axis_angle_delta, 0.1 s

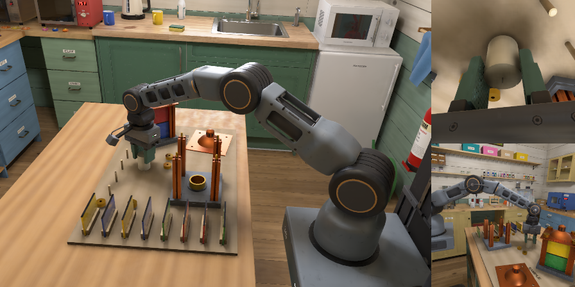R 586 -293 54, 0 0 -100, 87 -50 0, 35. Base. Camera 363 598 649, 1 -86 -52, -100 -4 5

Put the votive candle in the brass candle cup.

position: 0.0 0.0 0.6; gripper: 0.0
base: 0.0 0.0 0.0
